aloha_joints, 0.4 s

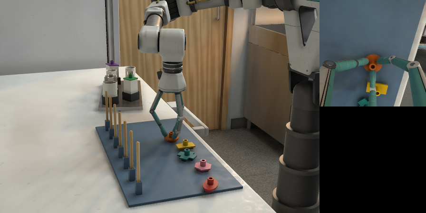R joints 78 42 -94 107 -103 81 90, 436 -106 892, 0 0 -100, -91 41 0, 22, tips 0 -17 199, 15 8 199, -15 8 199. Torso joints 429. Base. Camera 903 1022 1425, -33 -88 -34, -94 35 0
[1.357, 0.733, -1.640, 1.863, -1.802, 1.415, 1.579, 0.13, 0.000, -0.017, 0.199, 0.015, 0.008, 0.199, -0.015, 0.008, 0.199, 0.429, 0.000, 0.000, 0.000]

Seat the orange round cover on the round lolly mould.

[1.358, 0.733, -1.640, 1.863, -1.802, 1.415, 1.579, 0.00, 0.000, -0.010, 0.199, 0.009, 0.005, 0.199, -0.009, 0.005, 0.199, 0.429, 0.000, 0.000, 0.000]
